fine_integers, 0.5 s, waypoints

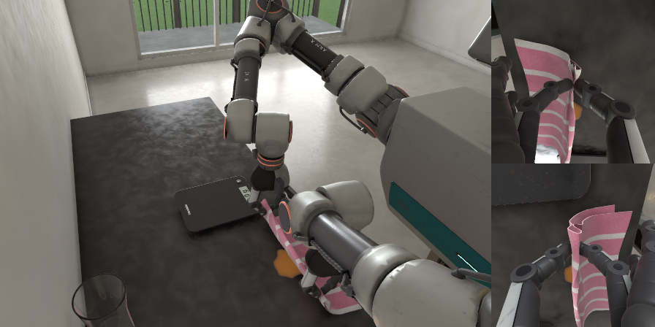R 346 -285 79, -1 0 -100, -100 0 1, 0, tips 0 -9 145, 23 83 143, 0 8 148, -23 78 145. L 346 -39 79, 0 0 -100, 100 0 0, 0, tips 0 10 145, 23 -77 146, 0 -8 147, -23 -78 145. Base. Camera 662 263 699, -33 -72 -60, -92 40 3
34630,-28499,7938,22155,-22154,-56,0,0,-938,14529,2303,8308,14328,0,815,14758,-2303,7763,14489,34631,-3876,7938,-22230,-22179,69,0,0,963,14536,2303,-7726,14554,0,-787,14699,-2303,-7816,14486,0,0,0

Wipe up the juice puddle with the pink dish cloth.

39773,-28567,3763,22193,-22188,-2,34,0,92,14059,2303,8281,14342,0,-831,13958,-2303,7751,14493,39871,-3869,3745,-22268,-22218,33,0,0,-30,14116,2303,-7720,14559,0,679,13994,-2303,-7805,14489,1,-3,-1
